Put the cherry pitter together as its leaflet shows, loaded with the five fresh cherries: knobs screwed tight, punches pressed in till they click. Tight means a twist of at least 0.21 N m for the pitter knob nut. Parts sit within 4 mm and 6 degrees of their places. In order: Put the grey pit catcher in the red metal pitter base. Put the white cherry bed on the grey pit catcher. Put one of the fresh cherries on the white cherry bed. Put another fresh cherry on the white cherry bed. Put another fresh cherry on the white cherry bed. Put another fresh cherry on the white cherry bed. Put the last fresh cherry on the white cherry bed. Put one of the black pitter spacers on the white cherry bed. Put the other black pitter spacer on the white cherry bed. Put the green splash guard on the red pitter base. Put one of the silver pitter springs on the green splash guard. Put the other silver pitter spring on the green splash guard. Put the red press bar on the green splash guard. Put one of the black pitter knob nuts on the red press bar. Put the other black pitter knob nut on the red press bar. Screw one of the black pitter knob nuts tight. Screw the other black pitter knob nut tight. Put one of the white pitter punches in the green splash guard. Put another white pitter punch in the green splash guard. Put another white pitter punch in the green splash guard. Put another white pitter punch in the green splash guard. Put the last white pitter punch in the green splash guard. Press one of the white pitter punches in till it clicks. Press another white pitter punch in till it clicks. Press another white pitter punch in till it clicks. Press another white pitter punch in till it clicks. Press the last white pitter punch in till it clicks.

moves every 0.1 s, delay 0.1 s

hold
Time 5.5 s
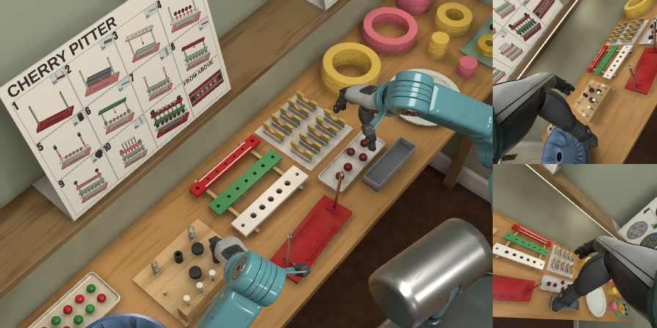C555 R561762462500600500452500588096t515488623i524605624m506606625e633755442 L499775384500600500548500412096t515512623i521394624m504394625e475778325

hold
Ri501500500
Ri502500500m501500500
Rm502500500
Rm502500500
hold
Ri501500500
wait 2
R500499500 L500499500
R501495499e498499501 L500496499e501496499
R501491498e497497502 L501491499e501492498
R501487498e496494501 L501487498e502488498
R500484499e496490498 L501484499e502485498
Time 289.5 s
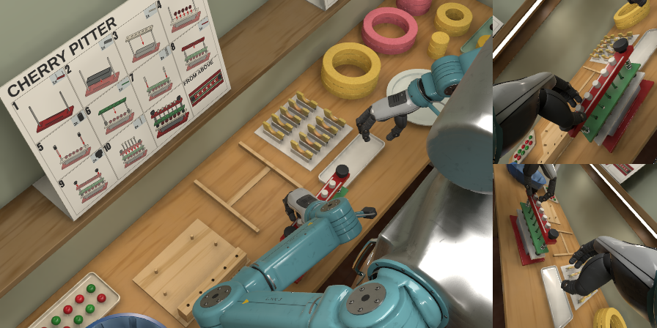C555 R581795482493600500400493505037t515521624i524573625m507573625e671713481 L534803429496600506554507416023t515472624i524434625m507434626e497750353

L500499500
L500496500
L500487500499500499500
L500480500497500498500
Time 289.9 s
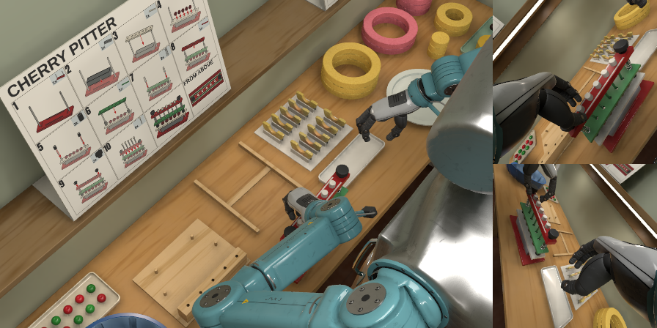C555 R581795482493600500400493505037t515521624i524573625m507573625e671713481 L534801428496600506554507416024t515472624i524433625m507433626e497749353

L499479500496499498500
L499483500496500498500
L499490500497500498500m500501500
L499496500
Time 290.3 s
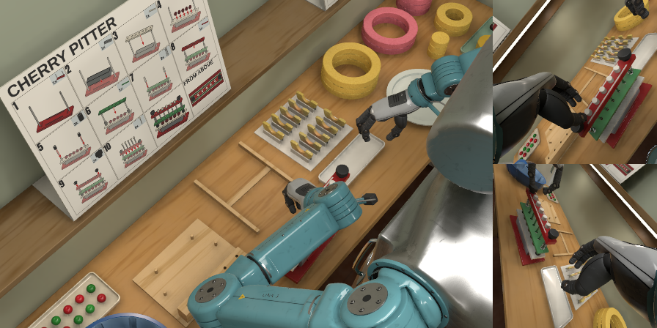C555 R581795482493600500400493505037t515521624i524573625m507573625e671713481 L534793428499600501554501416024t515472624i524433625m507433626e495747355

L500499500
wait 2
Lt504498500i500496501m500499500
Lt527487497i501481501m500488503
Lt546467485i503449492m500455502
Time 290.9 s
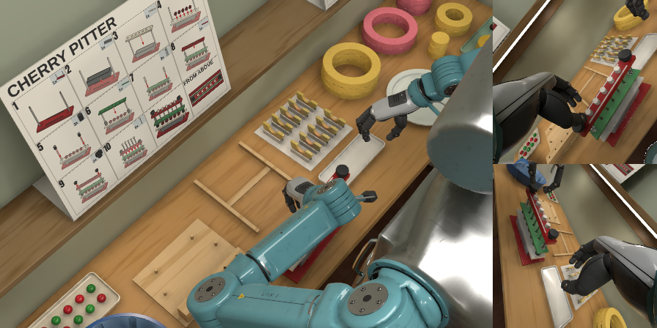C555 R581795482493600500400493505037t515521624i524573625m507573625e671713481 L534793428500600500554500416024t516472624i524433625m507434626e495746355

Lt547450469i502438480m499436493
Lt523441457i501448476m498429475
Lt499451460i500471479
Lt487470476i500487487
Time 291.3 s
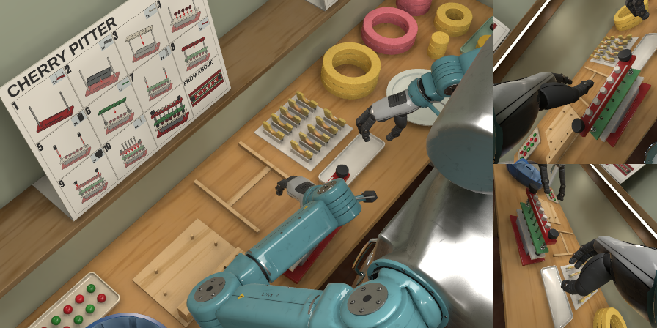C555 R581795482493600500400493505037t515521624i524573625m507573625e671713481 L534793428500600500554500416041t570427598i527371610m506371621e495746355

Lt492489491i499498498m499495495
Lt497505505i493521517m499521514
Lt494521513i490556529m499569519
Lt484535513i492581523m501600488
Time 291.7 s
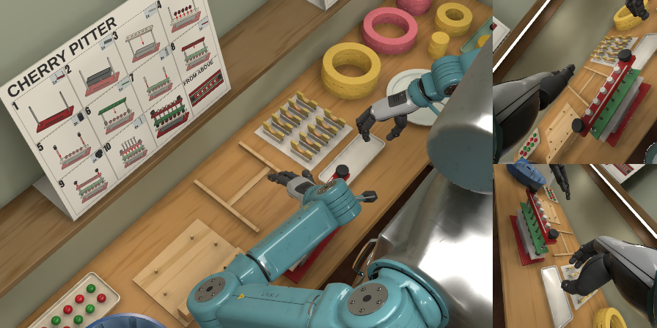C555 R581795482493600500400493505037t515521624i524573625m507573625e671713481 L534793428500600500554500416026t559399576i525363604m504353608e495746355

Lt471544503i497571508m502583459
Lt470538495i500541498m503542455
Lt479526496i500514497
Lt488513497i500504499m500503492
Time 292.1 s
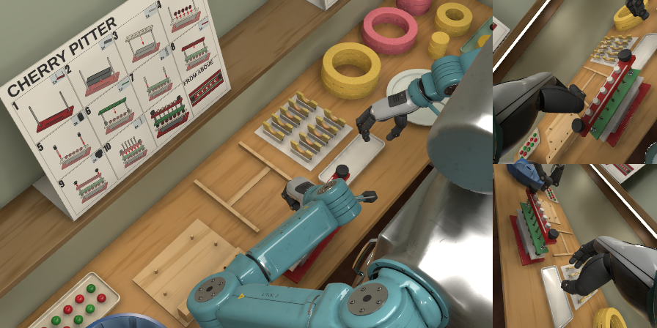C555 R581795482493600500400493505037t515521624i524573625m507573625e671713481 L534793428500600500554500416000t534442586i517446626m506455585e495746355

Lt495505497i500503499m500500495
L499503500i501504499m500499496
L499509501t499502498m500499497e500500499
L499513500i500503499e500501499
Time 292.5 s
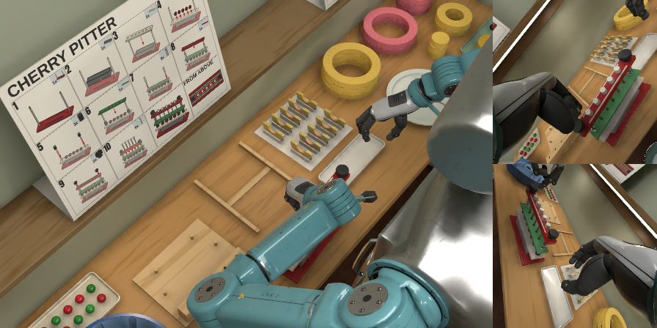C555 R581795482493600500400493505037t515521624i524573625m507573625e671713481 L533793428500600500554500416000t522455582i517450625m506457576e495746355

L499514500i500501500
L499514500
L500513500
L500511500
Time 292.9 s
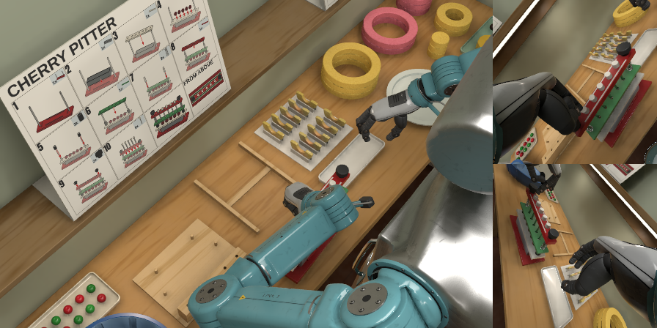C555 R581795482493600500400493505037t515521624i524573625m507573625e671713481 L533799428500600500554500416000t521456581i517452625m506456575e495747354

L501511499
L501512498
Li499497501
L502507498i499496501
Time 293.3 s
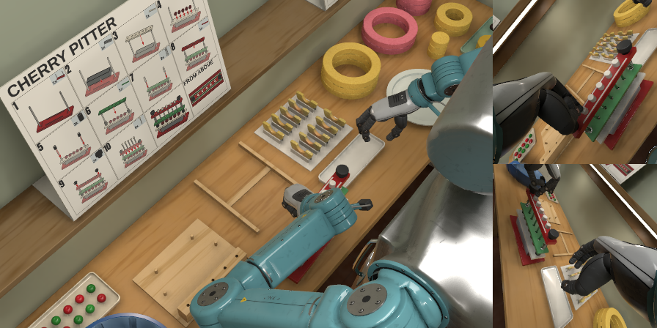C555 R581795482493600500400493504037t515521624i524573625m507573625e671713481 L533800429500600502554501416000t521456581i518455623m506456575e496748354

L503500499i499495502
L506494503
L510491511i499496501
L511493514i500499500
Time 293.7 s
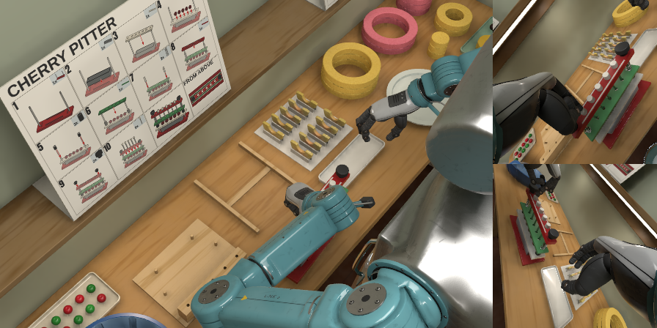C555 R581796482493600500400493505037t515521624i524573625m507573625e671713481 L534799430500600500554500416000t521456581i517452624m506456575e496748355

L510499514e508498516
L507504510
L503508505i500498501
L501511500i500498501
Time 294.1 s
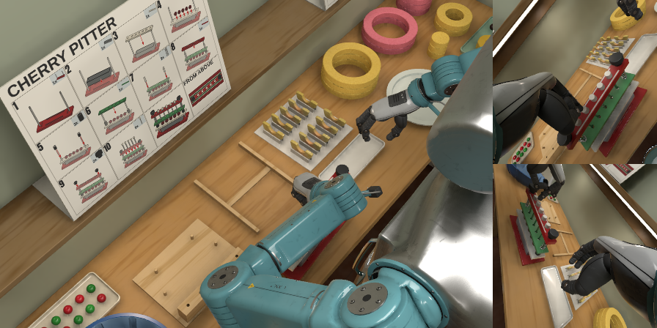C555 R581795482493600500400493505037t515521624i524573625m507573625e671713481 L538799435500600500554500416000t521457581i518455624m506456575e500748361

L501511500
L501512499i499497501
hold
L502507498
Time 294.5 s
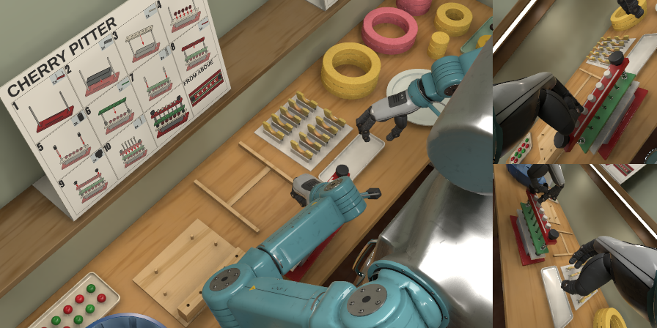C555 R581795482493600500400493504037t515521624i524573625m507573625e671713481 L538801436500600501554501416000t521457581i518457623m506456575e500749361

L503499498i499494502
L505494503i499493502
L509491511i499494502
L511493514i500498501
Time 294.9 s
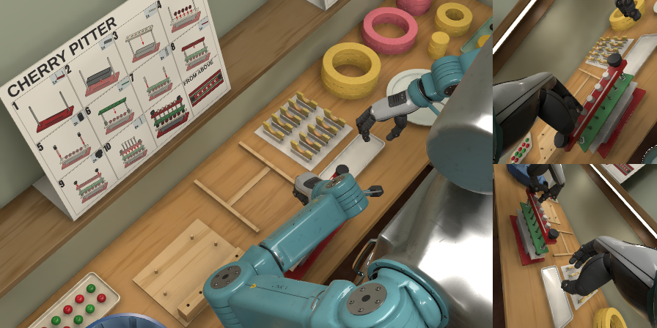C555 R581796482493600500400493505037t515521624i524573625m507573625e671713481 L539799436500600500554500416000t521456581i517453624m506456575e501749362

L511499513i500499500
L507504509
L503508505i500501500e504500504
L501511501e502500501
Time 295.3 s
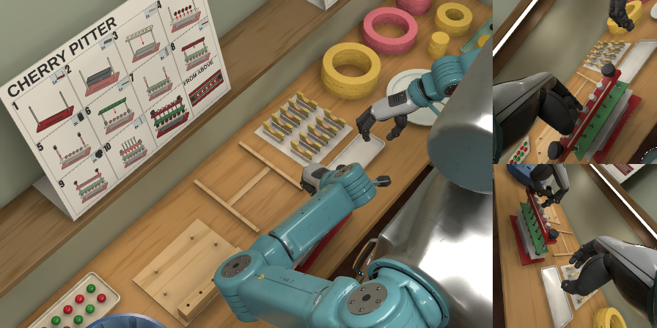C555 R581795482493600500400493505037t515521624i524573625m507573625e671713481 L543799441500600500554500416000t521456581i517452624m506456575e505749367

L500511500
L500512498
L501512498i500498501
L502507498
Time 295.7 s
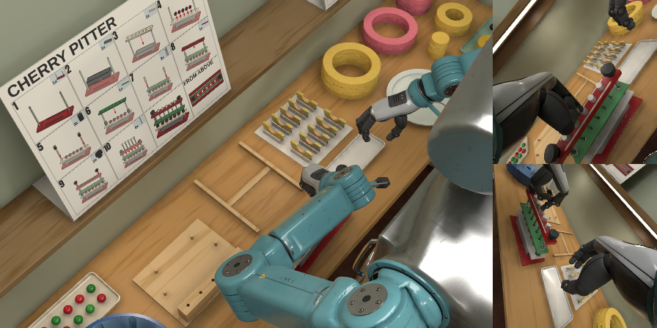C555 R581795482493600500400493504037t515521624i524573625m507573625e671713481 L542801442500600501554501416000t521456581i518456623m506456575e505749367

L503499498i499495502
L506494502i499494502
L509491510
L511493514i500499500
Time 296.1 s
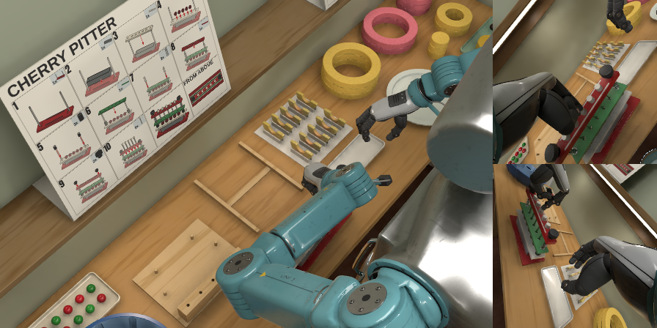C555 R581796482493600500400493505037t515521624i524573625m507573625e671713481 L544799442500600500554500416000t521456581i517452625m506456575e506749368

L510499514
L507505510i500501500
L503509504i500498501
L501510501i500498501
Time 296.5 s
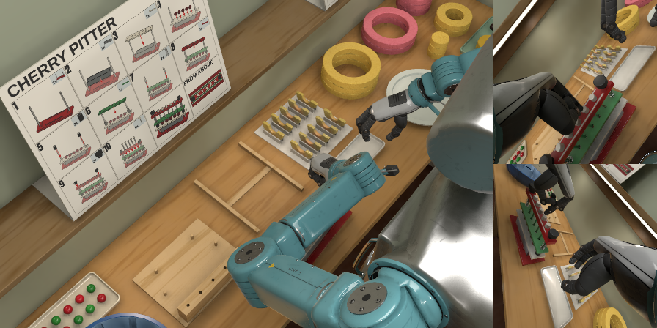C555 R581795482493600500400493505037t515521624i524573625m507573625e671713481 L548799447500600500554500416000t521456581i518454624m506456575e511749373

L500511500i500499500
L500512499
Li499497501
L502507497i499495502
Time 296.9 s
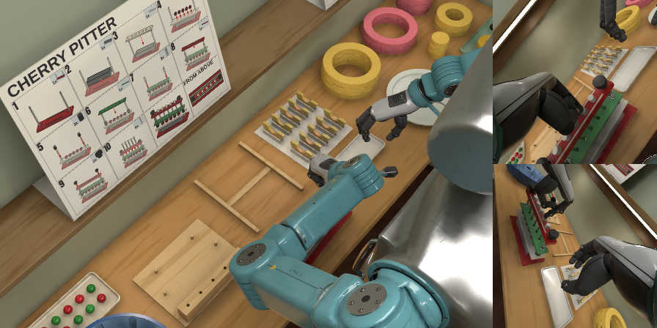C555 R581795482493600500400493504037t515521624i524573625m507573625e671713481 L547801448500600501554501416000t521456581i518456623m506456575e511749372

L503499497e498497503
L505494502i499495502
L509491511i499497501
L511493515i500501500
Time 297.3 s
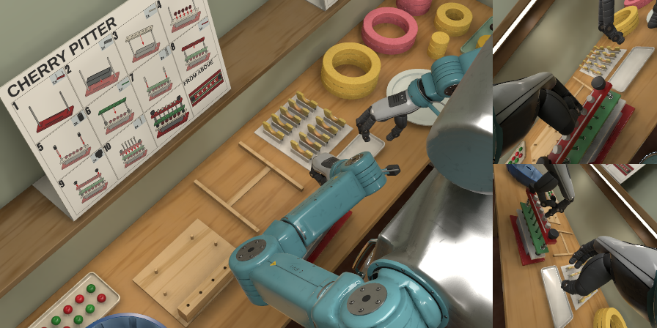C555 R581796482493600500400493505037t515521624i524573625m507573625e671713481 L549799449500600500554500416000t521456581i517451625m506456575e511748374

L510499514
L507505509
L504509504
L501511501
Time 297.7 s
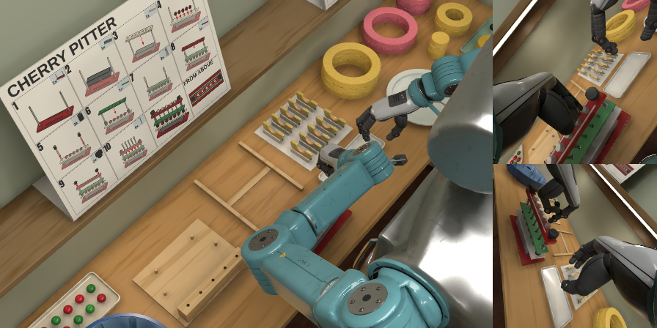C555 R581795482493600500400493505037t515521624i524573625m507573625e671713481 L553799454500600500554500416000t521456581i517452624m506456575e516748378

L500511500
L500512498e504507495
L501511498
L502507497
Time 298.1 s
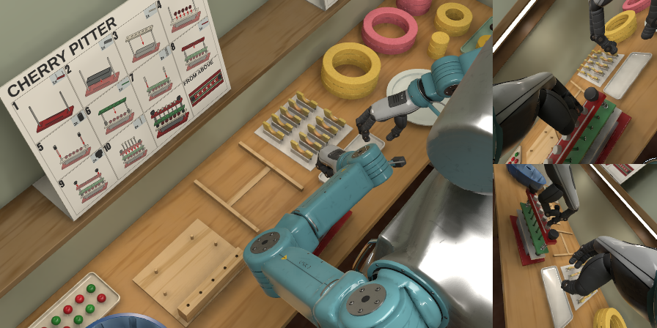C555 R581795482493600500400493504037t515521624i524573625m507573625e671713481 L552800454500600501554501416000t521456581i518456623m506456575e517749378

L502499497e503505497
L501496498i499496501
L500496499
Li500499500
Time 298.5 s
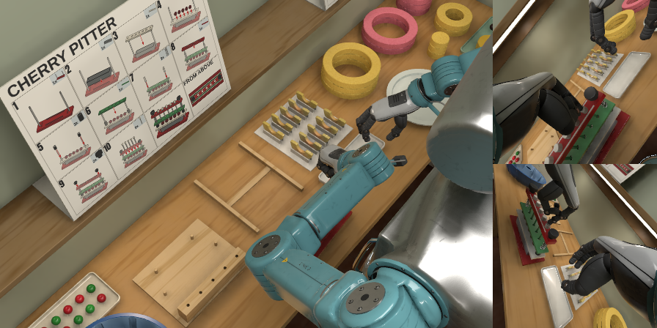C555 R581796482493600500400493505037t515521624i524573625m507573625e671713481 L553800454500600500554500416000t521456581i517452624m506456575e518750377

hold
Li500501500
L500498500
L499489499
L497477497
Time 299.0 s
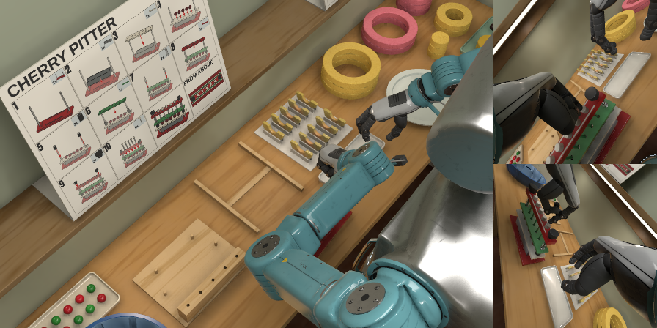C555 R581795482493600500400493505037t515521624i524573625m507573625e671713481 L553799454500600500554500416000t521456581i517452625m506456575e518750377

L491467490
L484462482e473484496
L478462475e464478492
L474465470e464481486
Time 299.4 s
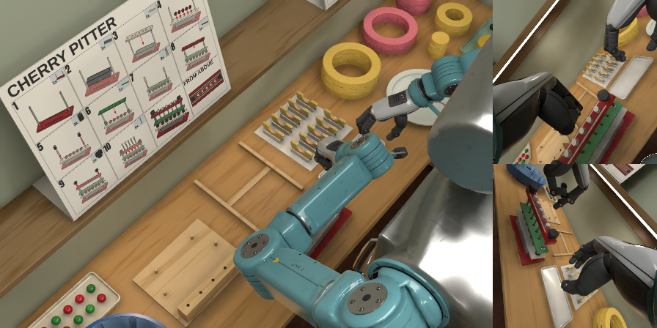C555 R581795482493600500400493505037t515521624i524573625m507573625e671713481 L549786450500600500554500416000t521456581i517452624m506456575e511746376

L471468467e467487479
L470472466e470490474
L470478466e472491470
L471484468e475492469
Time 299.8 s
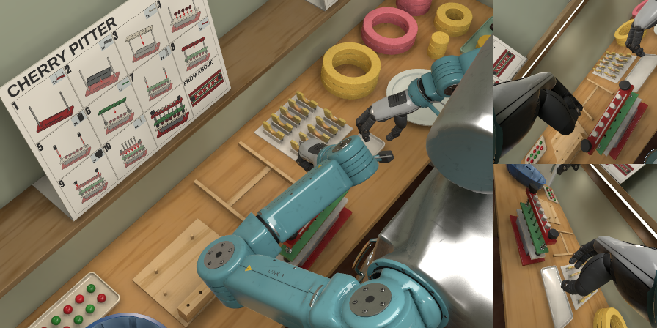C555 R581795482493600500400493505037t515521624i524573625m507573625e671713481 L538773437500600501554501416000t521456581i517452624m506456575e497740367

L477492475e481495473
L485498483
L492501492
L497501497
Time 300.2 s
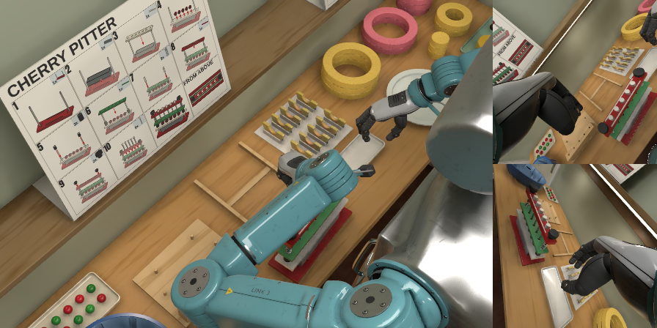C555 R581795482493600500400493505037t515521624i524573625m507573625e671713481 L528768426500600500554500416000t521456581i517452624m506456574e489738356

hold
hold
hold
hold
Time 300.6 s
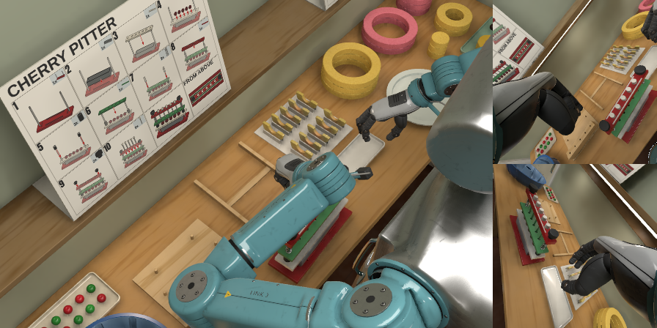C555 R581795482493600500400493505037t515521624i524573625m507573625e671713481 L527769425500600500554500416000t521456581i517452624m506456575e488738355

hold
hold
hold
hold
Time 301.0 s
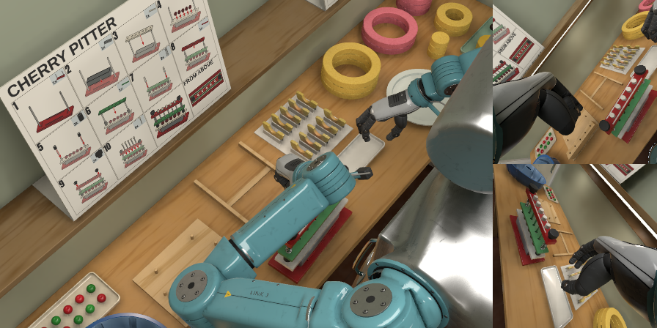C555 R581795482493600500400493505037t515521624i524573625m507573625e671713481 L527769425500600500554500416000t521456581i517452624m506456575e488738355

done
